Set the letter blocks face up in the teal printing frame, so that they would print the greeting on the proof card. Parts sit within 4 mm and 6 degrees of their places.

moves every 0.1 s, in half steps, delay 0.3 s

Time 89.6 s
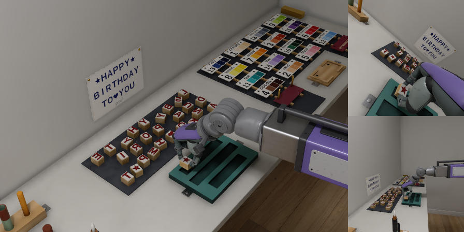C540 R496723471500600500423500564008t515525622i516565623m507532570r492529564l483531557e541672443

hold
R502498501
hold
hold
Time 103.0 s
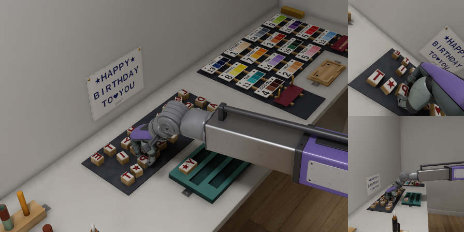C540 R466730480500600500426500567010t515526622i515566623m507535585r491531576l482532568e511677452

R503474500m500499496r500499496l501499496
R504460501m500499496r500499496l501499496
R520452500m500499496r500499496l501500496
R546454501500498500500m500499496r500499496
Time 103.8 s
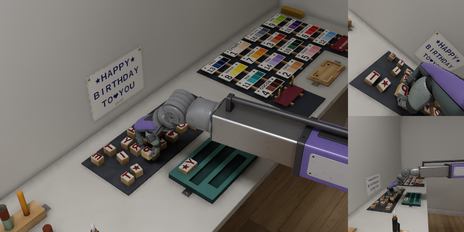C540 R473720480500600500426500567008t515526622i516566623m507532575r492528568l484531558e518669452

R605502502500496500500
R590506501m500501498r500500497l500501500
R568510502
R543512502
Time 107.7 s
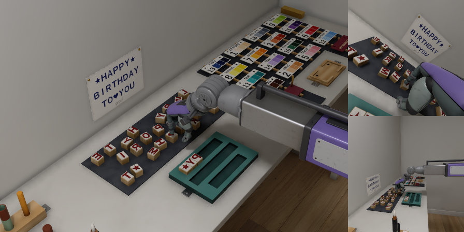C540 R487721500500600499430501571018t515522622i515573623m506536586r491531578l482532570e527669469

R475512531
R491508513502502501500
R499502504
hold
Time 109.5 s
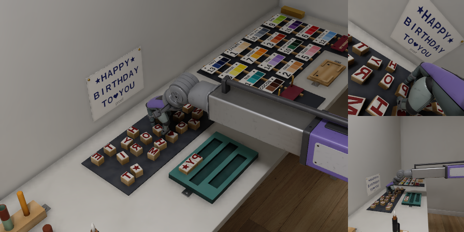C540 R475730514500600500436500577017t515522622i515571623m506536586r491531578l482532570e516677479

Rt501506498i501497499m500500499r500500498l501500500
Rt501510497i501491499m500498496r500499496l501499497
Rt501512497i502488498l502499496
Ri501488498m500498496r500499496
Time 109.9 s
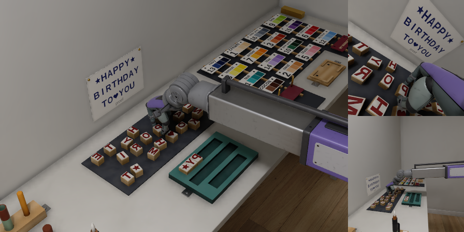C540 R475730514500600500436500577012t515525622i515567623m506536586r491531578l482532570e515677479

R503494500t501511497i502487497m500498496r500499496l502500496
R503486500m500499496r500499496l501499496
R503472500t501512497m501499496r500499496l501499496
R504454498m501499496r500499496l501499496
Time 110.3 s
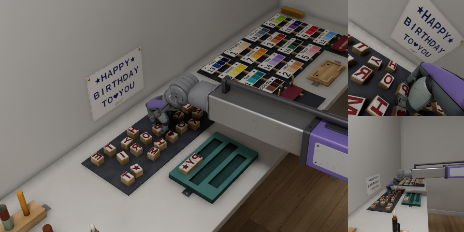C540 R475730514500600500436500577009t515526622i515566623m506534582r491530574l483531566e516677479

R521448485500498500500i501488498m500499496r500499496l501500497
R545452461500494500500m500499496r500499496l500500497
R571468440500488500500m500499496r500499496
R584484428500486500500m500499496r500500496l500501498
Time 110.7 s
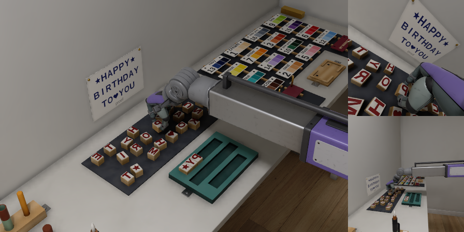C540 R476723513500600500436500577008t515526622i516566623m507533577r492529570l484530560e516671478

R590494424500486500500
R592498421500486500500m500500497r500500497
R586502426500486500500
R577506435498486499500m500501498r500500497
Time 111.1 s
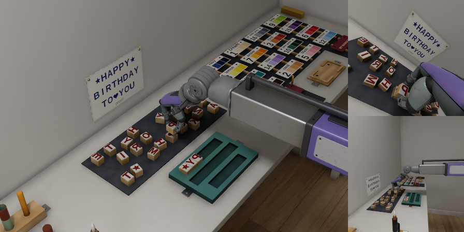C540 R490719500500600500430500571008t515525622i515565623m507532572r492529566l483531557e532668467

R561510450498490499500
R540512469498494499500
R522510484
hold
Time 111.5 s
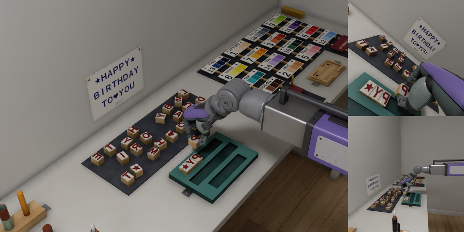C540 R505720487500600501424500565008t515525622i515565623m507533570r492528565l483531557e548669456

hold
hold
hold
hold
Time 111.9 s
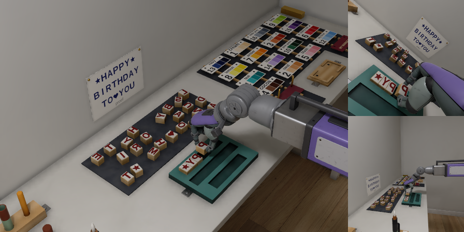C540 R507721485500600500423500564009t515525622i515565623m507533570r492528565l483531557e550670454

hold
R501500498
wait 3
R500510503
R500520503
R500524503
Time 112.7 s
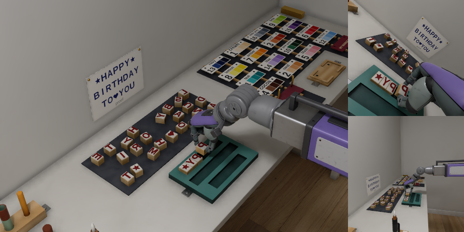C540 R507722485500600500423500564009t515525622i515565623m507533570r492528565l483531557e550670454

R502520501
R503516500
R501512498
R501506498
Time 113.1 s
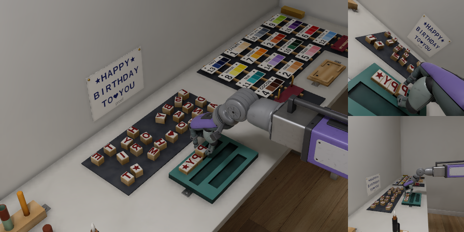C540 R507726486500600500423500564009t515525622i515565623m507533570r492528565l483531557e550674455

hold
hold
hold
R501502498t500507498i501494499r500500499
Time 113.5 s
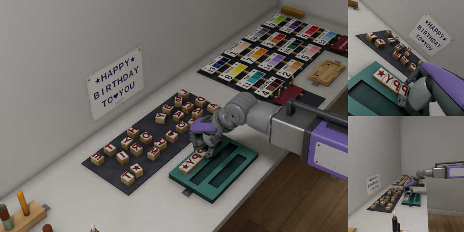C540 R507728485500600500423500564009t515525622i515565623m507533570r492528565l483531557e550675454

R501506498t500499500i500499500r500500501l501500500
R501506498i500501500r499500500l500500499
Rr500500499l499500500
Rt501500500i500501500r500500499l500500501
Rt501499500i500501500l500500501
Rt501495500i500505500m500500501r500500501
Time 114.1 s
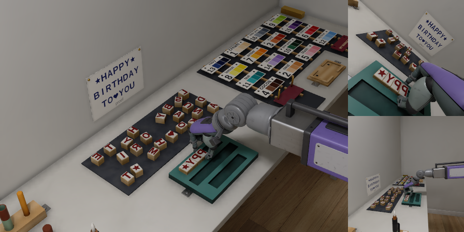C540 R507729485500600500423500564011t515524622i515566623m507533570r492528565l483531556e550676454

Rt500494500i499508500m500502505r500501505l500500505
R500496500i500506500m500501510r500501506l500499507
R500490500i500502500m499502512l500500506
R502474501t500499500m499501507r500501503l500501509
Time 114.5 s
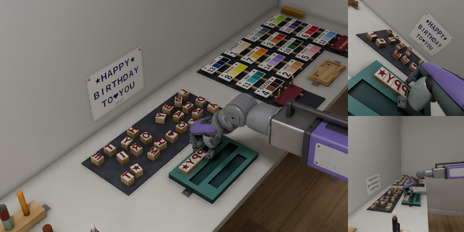C540 R507729485500600500423500564014t516522622i515569623m507533570r492528565l483531557e550676454

R504460505t500502500m499502504r499501503
R509458531t500504500m500501503r499501503
R516470563499498502500m500501503r499501503
R523482598m500501503r500501503l500501502
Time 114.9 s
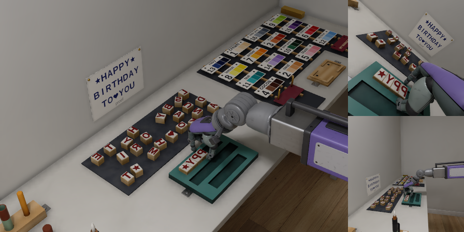C540 R507726485500600500423500564021t515518622i515573623m506535582r492530572l482531566e550673454

R527492616m500501502l500501502
R530498623m500501502r500500502
R530500626
R530500626503498500500m500500501
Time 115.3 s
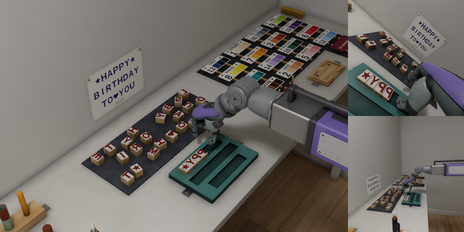C540 R509721498500600499423500563018t515522622i515573623m506536585r491531577l481532569e552670469

R530500623
R526504610
R522508592500500500500
R516512566
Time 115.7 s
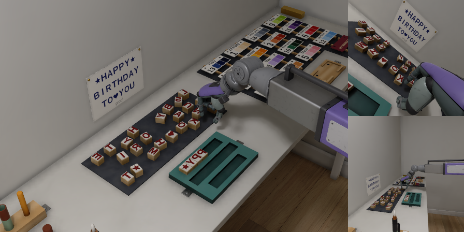C540 R515721522500600500422500563018t515522622i515573623m506537587r491531578l481532570e555670491

R511512540
R507506517
hold
hold
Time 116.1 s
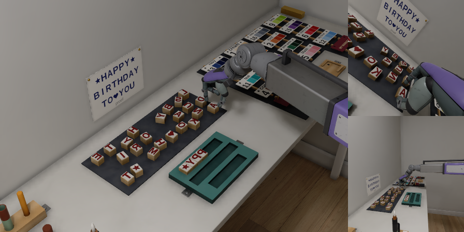C540 R518723539500600499422501562018t515522622i515573623m506536587r491531578l481532570e556672504

R501498498
hold
R501498498
hold
R500496497
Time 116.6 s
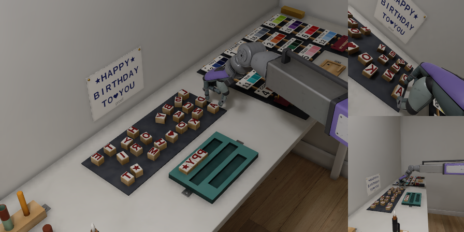C540 R519724540500600500422500563018t515522622i515573623m506536587r491531578l481532570e556672505

hold
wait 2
R503512500
R503524500500498500500
R503530500
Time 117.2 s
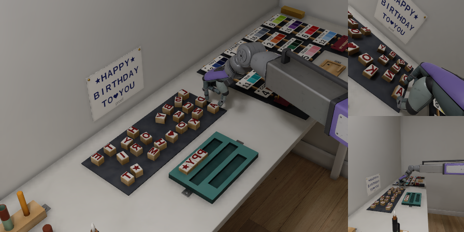C540 R518724540500600500422500563018t515522622i515573623m506536587r491531578l481532570e556672505

R503526500
R501516498
hold
hold
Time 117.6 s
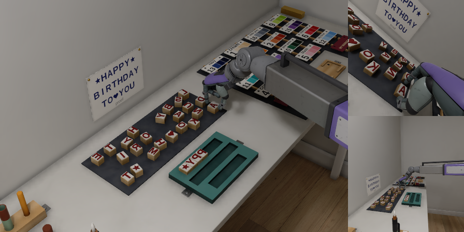C540 R519729540500600500421501562018t515522622i515573623m506536587r491531578l481532570e556677505

hold
Rt500502500i500496500
Rt500505500i500493499
Ri500493499
Rt500504500i501494499
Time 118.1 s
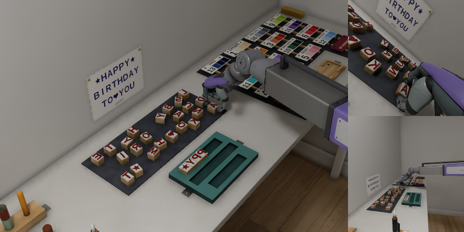C540 R518730540500600500421501562017t515522622i515572623m506536587r491531578l481532570e556677505

Rt500502499i500501500
Rt500507498i500496500m500499498r500500498l501500499
Rt501511497i501491499m500498496r500499496l502499496
Ri502488498m500498496
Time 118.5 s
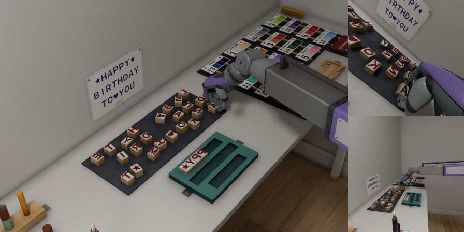C540 R518730540500600500421501562012t515525622i516567623m506536587r491531578l481532570e556677505

R503496500t501512497i502486497m500498496r500499496l502499496
R503490500m500498496r500499496l502500496
R503482500t501513497m500498496r500499496l501500496
R501466498m500499496r500499496l501499496
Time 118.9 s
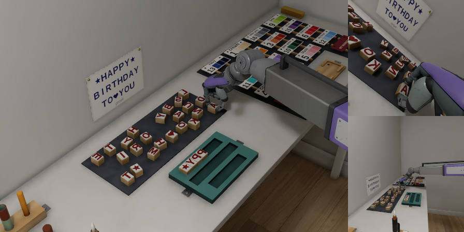C540 R518730540500600500421501562009t515527622i516567623m506534583r492530575l483531566e556677505

R501452491m500499496r500499496l500499496
R496450465m501499496r500499496
R491460434502502501500m501499496r500499496l500500498
R488476405m500499496r500499496l501501498
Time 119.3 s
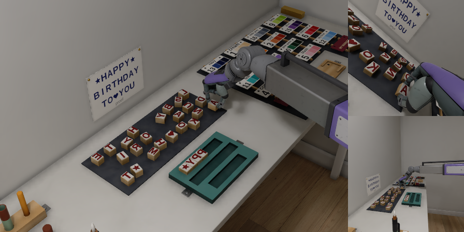C540 R519724540500600500421500562008t515526622i515566623m506533578r492529571l484530561e556673505

R485486391
R483494387m500500497r500500497l500501499
R483498387497502500500
R485500385
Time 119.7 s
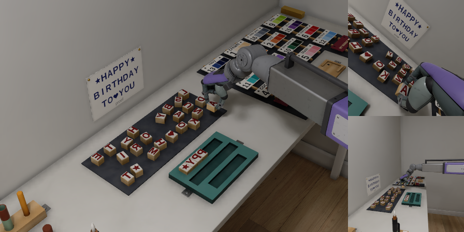C540 R516719524500600501422500563007t515526622i515566623m507532574r492528567l484531558e556668489

R485500391m500501498r500501497
R488504400500500500500
R490508419500502500500
R494512444
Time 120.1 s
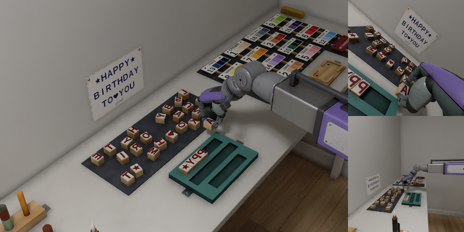C540 R513719502500600500423500563008t515526622i515566623m507532571r492528565l483531557e554668469

R495512466
R501508486
hold
hold
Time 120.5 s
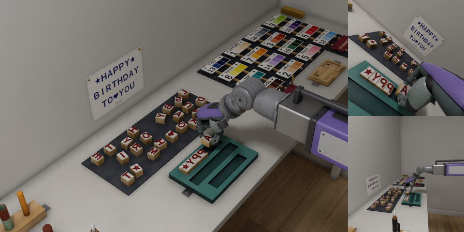C540 R511721490500600500423500564008t515526622i515566623m507533570r492529564l483531557e553670458

hold
hold
hold
R502498501
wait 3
R502510501
R500520503
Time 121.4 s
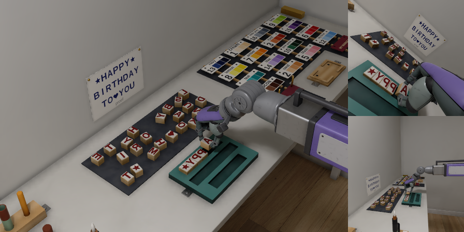C540 R511722490500600500423500564008t515526622i515566623m507533570r492529564l483531557e553670458

R500524503
R502520501
R501518498
R501514498
hold
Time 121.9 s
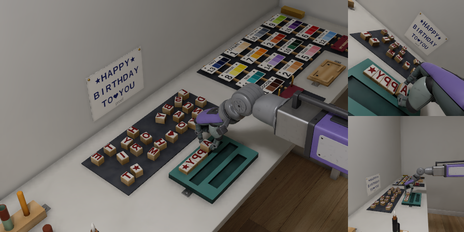C540 R511725490500600500423500564008t515526622i515566623m507533570r492529564l483531557e553674458

hold
hold
R501502498t501510497i501491498
R500506497t500503499i500497499r500500499
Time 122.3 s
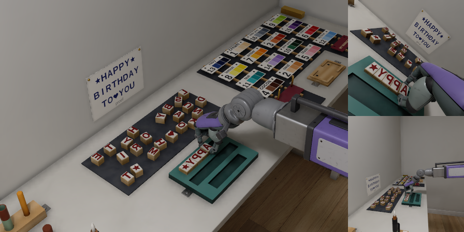C540 R511728490500600500423500564008t515526622i515566623m507533570r492529564l483531557e553675458

Rt500499500i500501500r500500501l501500500
R500502500r499500500l500500499
Rt500499500r500500499l499500500
Rt500499500i500501500r500500499l500500501
Rt500497500i500503500l500500501
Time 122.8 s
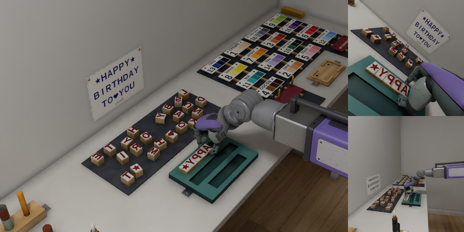C540 R510729490500600500423500564010t515525622i515568623m507533570r492529565l483531557e553676458

R503500500t500496500
R503496500i500501500
R503490500
R502478501t501498500m500500502r500500501l501500502
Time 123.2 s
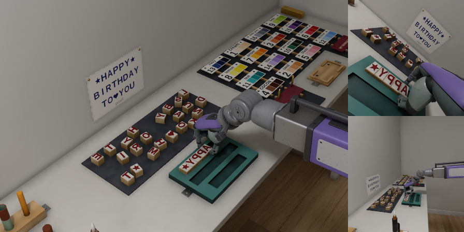C540 R510729490500600500423500564013t515524622i515570623m507533570r492529564l482531557e553676458

R499466502i500501500m500500506r500500503l501499505
R479460509t500501500i500502500m500500509r499501509l500499508
R455464517m499501507l500500506
R427478529m499501504l500501505
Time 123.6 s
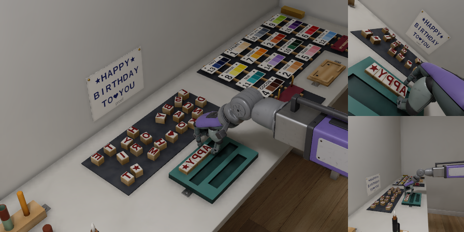C540 R510725490500600500423500564016t515521622i515570623m507533572r492529566l483531558e553673458

R409490538i500501500m499501503r500501503
R398498542m500501503r500501503l500501502
R395498543m500501503r500501503l500501502
R396498541m500501503r500501503l500501505
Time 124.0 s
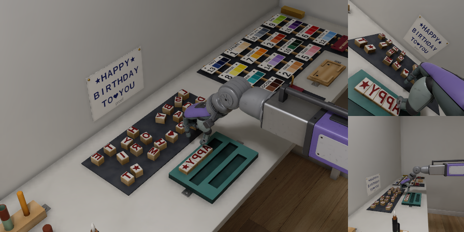C540 R498721494500600500423500564016t515522622i515573623m506533579r491530574l482531565e541670463

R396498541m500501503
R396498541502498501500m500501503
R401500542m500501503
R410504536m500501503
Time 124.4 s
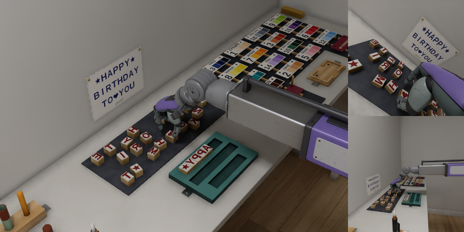C540 R477721502500600500423501564017t515522622i515573623m506534583r491531578l482532569e521670472

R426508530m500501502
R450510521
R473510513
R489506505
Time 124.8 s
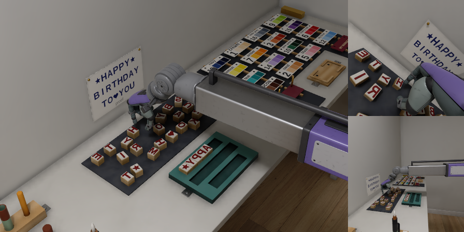C540 R459722510501600500423501563017t515522622i515573623m507536586r491531578l482532570e503671480

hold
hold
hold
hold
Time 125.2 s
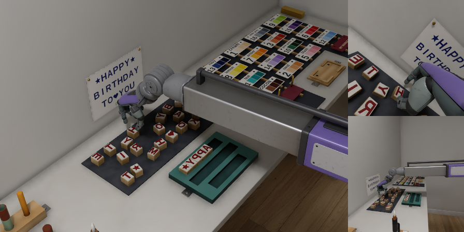C540 R455724511500600500423500563017t515522622i515573623m507536587r491531578l482532570e500672482

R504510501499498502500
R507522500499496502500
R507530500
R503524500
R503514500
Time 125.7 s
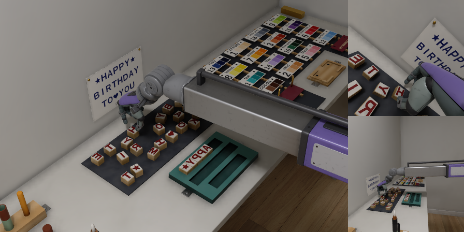C540 R456726511500600500422500562017t515522622i515573623m507536587r491531578l482532570e500674482

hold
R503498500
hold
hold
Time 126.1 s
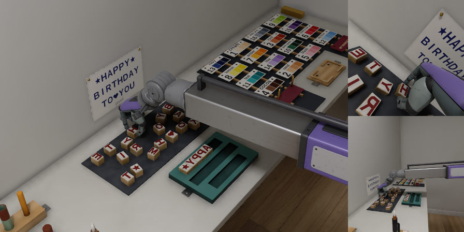C540 R456730511500600500422500562017t515522622i515573623m507536587r491531578l482532570e501678482

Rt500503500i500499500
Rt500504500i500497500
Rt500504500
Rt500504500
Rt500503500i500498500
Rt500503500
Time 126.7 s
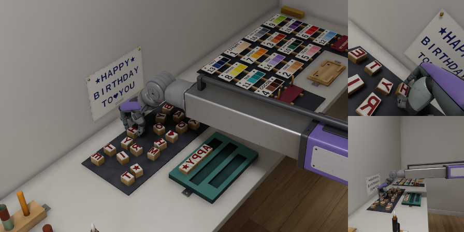C540 R456730511500600500422500562013t515525622i515571623m507536587r491531578l482532570e501678482

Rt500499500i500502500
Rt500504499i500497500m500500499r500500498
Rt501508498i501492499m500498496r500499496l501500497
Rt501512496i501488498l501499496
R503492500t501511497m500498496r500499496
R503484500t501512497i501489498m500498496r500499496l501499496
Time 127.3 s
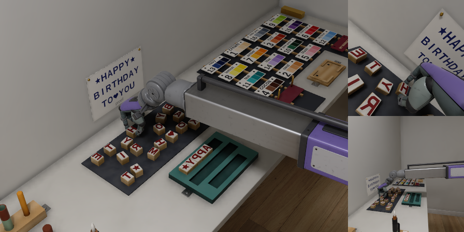C540 R456730511500600500422500562009t515528622i515570623m507536585r492531577l482532569e501678482

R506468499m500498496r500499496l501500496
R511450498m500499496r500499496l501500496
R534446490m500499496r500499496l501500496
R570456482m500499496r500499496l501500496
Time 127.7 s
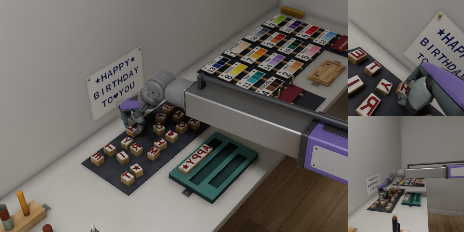C540 R456727511499600500422500562007t515529622i515569623m507533580r492530573l483531564e501675482

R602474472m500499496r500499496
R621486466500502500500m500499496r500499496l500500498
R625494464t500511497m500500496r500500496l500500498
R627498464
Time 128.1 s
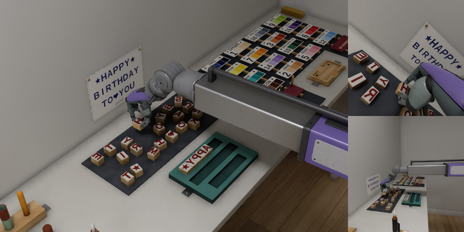C540 R467719508499600500422499562006t515529622i515569623m507532576r492529569l484531559e512669479

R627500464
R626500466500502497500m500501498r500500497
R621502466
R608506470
